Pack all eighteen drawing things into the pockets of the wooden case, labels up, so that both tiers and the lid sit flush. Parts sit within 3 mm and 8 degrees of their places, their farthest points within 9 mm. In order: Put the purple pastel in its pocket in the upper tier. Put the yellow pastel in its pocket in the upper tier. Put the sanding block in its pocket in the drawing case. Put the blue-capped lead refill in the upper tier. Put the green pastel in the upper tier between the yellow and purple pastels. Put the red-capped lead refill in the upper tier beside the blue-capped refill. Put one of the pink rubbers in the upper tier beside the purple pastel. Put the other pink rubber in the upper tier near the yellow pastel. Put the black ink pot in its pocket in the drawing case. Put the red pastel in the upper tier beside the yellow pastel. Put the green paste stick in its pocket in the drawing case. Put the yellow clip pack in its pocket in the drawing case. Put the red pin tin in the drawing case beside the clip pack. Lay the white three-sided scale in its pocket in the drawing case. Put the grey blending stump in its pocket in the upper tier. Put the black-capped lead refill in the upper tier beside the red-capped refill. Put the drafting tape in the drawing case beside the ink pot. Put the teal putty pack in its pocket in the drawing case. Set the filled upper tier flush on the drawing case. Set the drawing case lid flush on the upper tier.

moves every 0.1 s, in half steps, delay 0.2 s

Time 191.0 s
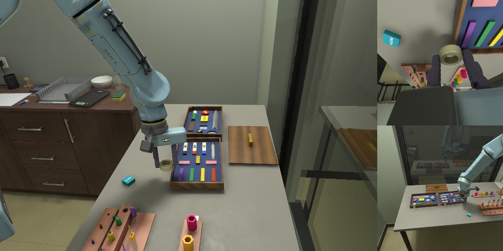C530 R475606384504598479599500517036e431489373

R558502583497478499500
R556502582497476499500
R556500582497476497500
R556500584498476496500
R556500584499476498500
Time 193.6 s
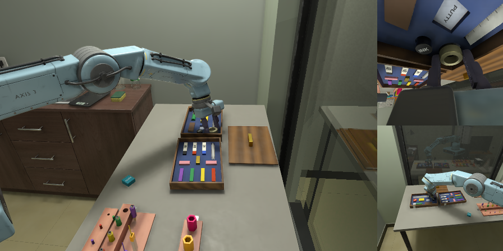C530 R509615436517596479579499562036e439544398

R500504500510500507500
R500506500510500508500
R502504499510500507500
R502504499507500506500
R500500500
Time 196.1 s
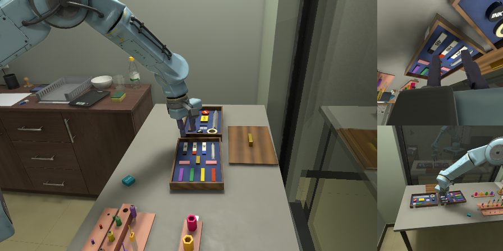C530 R487605417513598488573499568034e435503384

R418502428499492503500
R419502430498490501500
R420500431498490501500
R422500430500492500500
R424504431500492500500
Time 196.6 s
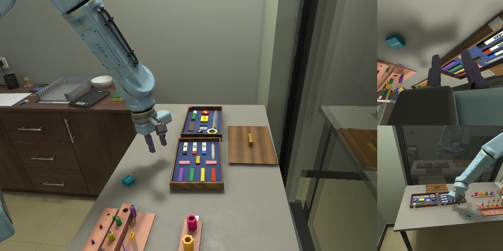C530 R465605397514598489567499575034e427487377

R430510440498494501500
R445516453498496501500
R470522472
R485522487
R496514495
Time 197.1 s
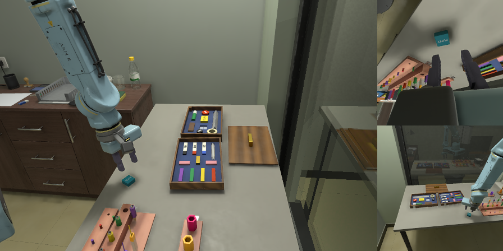C530 R448607382515598490562499578034e418480380

R499504498
hold
hold
R503518501500498500500
R505536502
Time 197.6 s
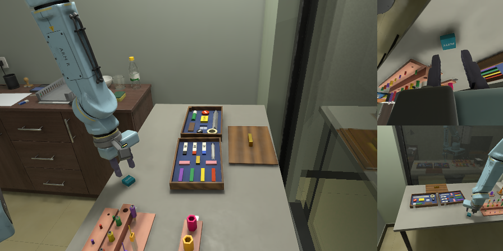C530 R446610380514598490562499578034e418482383

R503540503
R500530500
R499518498
R502508499
hold
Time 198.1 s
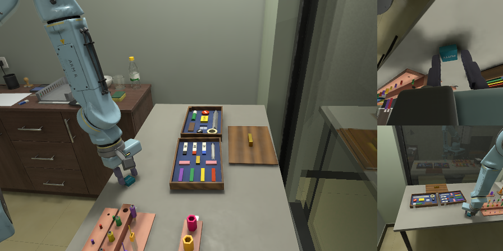C530 R447618381514598490561499579034e420489389

hold
R498500501500500500490
hold
R500500500
hold
R500496500500500500495
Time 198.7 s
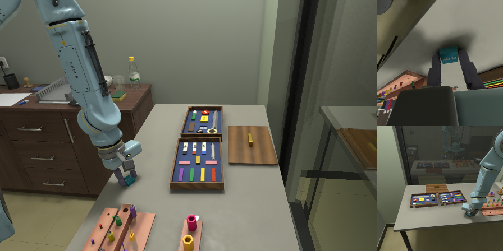C530 R447619381514598490562499579027e421490390

R501484502
R504470505500498500500
R518462520500494500500
R536458540500490500500
R554470559500486500500
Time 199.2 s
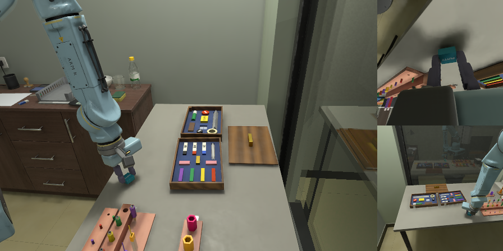C530 R447617381514598490561499579026e420487387

R565484574500482500500
R570496580500480500500e534530493
R571500582500482500500e534538502
R571502582502482499500e534544506
R573500581502480499500
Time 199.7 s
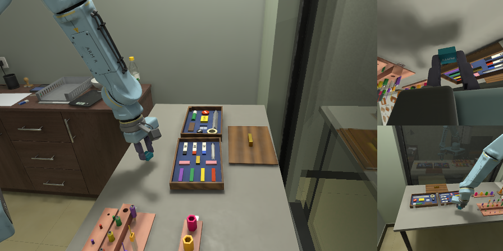C530 R462609398516598491549500587026e426486378

R570500580500480500500
R571500582500482500500
R570502580502482499500
R570500580502480499500
R568500575499482498500
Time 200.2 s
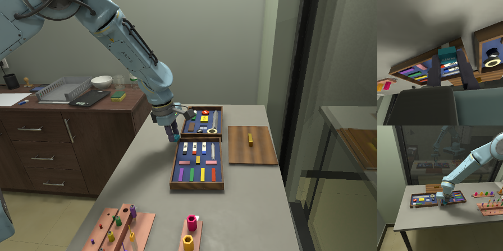C530 R481609420517598494533500594026e435501381

R565502574499484498500
R557506566502484499500
R550510556502488499500
R541516545499492498500
R522524529499494498500
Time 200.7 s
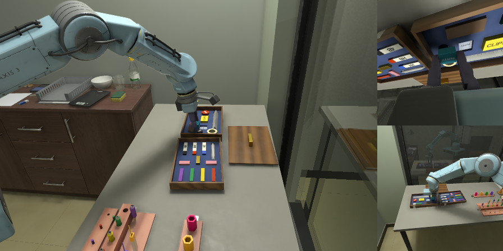C530 R498609439517598497519500598026e441522389

R510522513
R504512505
hold
hold
R502498499
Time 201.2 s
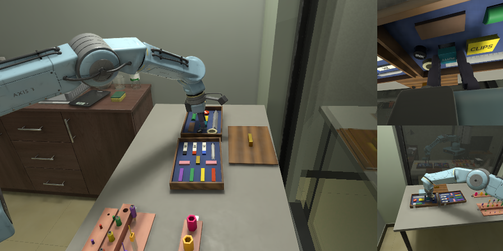C530 R505614447518598498513500599026e441537395

hold
hold
R500504500
R500508500
R500512500502500499500
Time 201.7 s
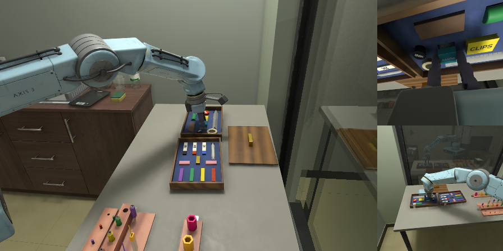C530 R505614447518598498513500599026e441537395

R498512501
R500510500
R500508500
R500508500
hold
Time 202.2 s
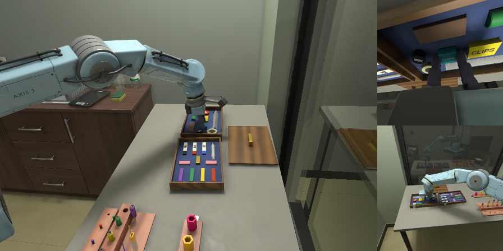C530 R505616447519598499513499599026e441538395

hold
R500502500
R500498500499500498500
R500496500
hold
R500502500
R500506500
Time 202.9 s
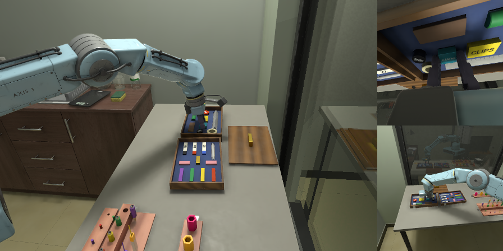C530 R505615447519598499513499599026e441537395

R500508500
R500506500
R500504500
hold
hold
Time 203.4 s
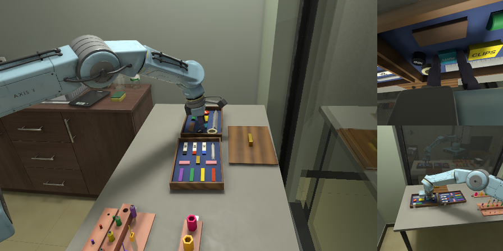C530 R505617447519598499513499599026e441538395

R500502500500500500510
R500502500500500500505
hold
hold
R499494498
R498480496501502502500
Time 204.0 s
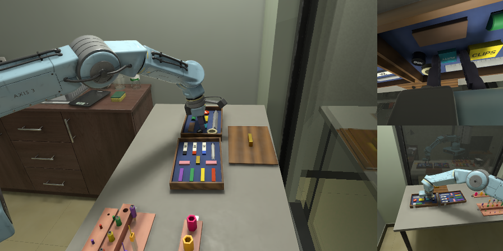C530 R505617447519598499513499599031e441538395

R499464487505512502500
R496460473512528503500
R493466457518542505500
R491476447519552509500
R488486441520556510487
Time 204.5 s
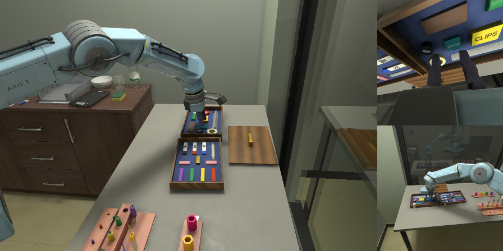C530 R504610443517598502528493596031e442529391

R488492440520558510500
R489496437521560512500
R489500439520562515500
R489500439518560516500
R488500440516558517500
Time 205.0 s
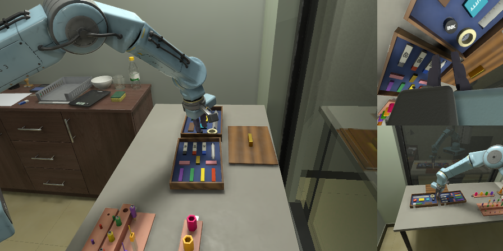C530 R501607427512598514574482565018e445513376

R487500438517558518500
R489500439516556519500
R489500439514552520500
R488500441513544518500
R491504451509532514500
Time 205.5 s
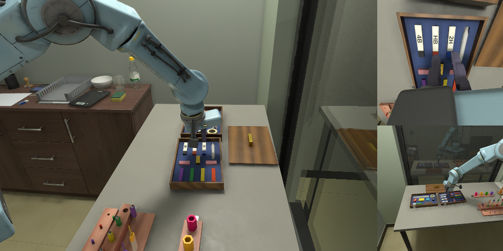C530 R498607410506597525599491513018e446506360

R494506463503516507500
R494506478502506504500
hold
hold
hold
